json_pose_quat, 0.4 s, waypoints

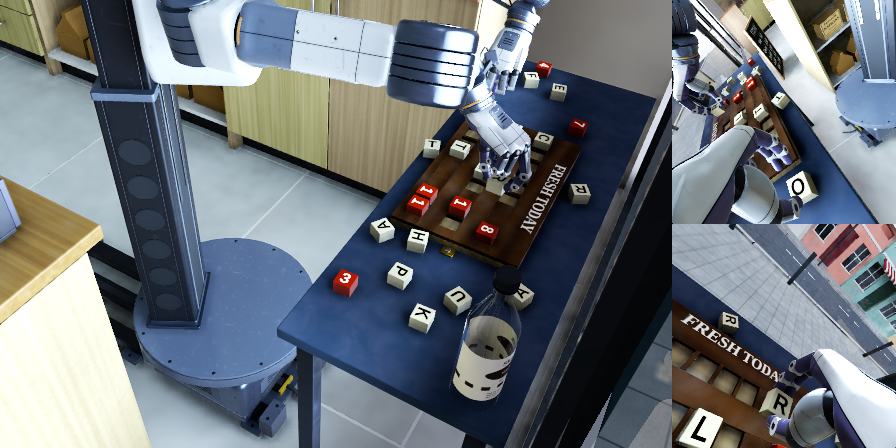R 548 -181 836, 1 -12 -99, 81 -58 8, 26, tips 15 26 125, 24 67 125, 7 67 125, -10 43 56, -22 42 51. L 581 131 806, 0 0 -100, 52 85 0, 38, tips 15 -20 124, 24 -74 126, 7 -73 126, -10 -40 65, -21 -39 60. Base. Camera 257 -1086 1588, 1 72 -69, 100 1 3
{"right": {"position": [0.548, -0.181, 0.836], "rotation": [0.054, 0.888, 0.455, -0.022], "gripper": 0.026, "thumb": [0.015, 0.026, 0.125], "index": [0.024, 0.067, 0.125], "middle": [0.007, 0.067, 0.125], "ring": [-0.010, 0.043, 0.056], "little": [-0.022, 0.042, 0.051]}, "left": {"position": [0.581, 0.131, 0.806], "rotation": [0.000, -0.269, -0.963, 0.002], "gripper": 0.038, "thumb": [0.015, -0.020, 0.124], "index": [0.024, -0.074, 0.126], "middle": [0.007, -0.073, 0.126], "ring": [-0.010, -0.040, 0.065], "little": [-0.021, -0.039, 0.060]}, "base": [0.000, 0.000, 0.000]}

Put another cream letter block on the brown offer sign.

{"right": {"position": [0.595, -0.137, 0.822], "rotation": [0.065, 0.866, 0.496, -0.018], "gripper": 0.011, "thumb": [0.016, 0.035, 0.123], "index": [0.024, 0.063, 0.124], "middle": [0.006, 0.062, 0.123], "ring": [-0.011, 0.042, 0.056], "little": [-0.021, 0.042, 0.051]}, "left": {"position": [0.583, 0.135, 0.802], "rotation": [0.000, -0.269, -0.963, 0.000], "ring": [-0.010, -0.040, 0.066], "little": [-0.021, -0.039, 0.059]}}
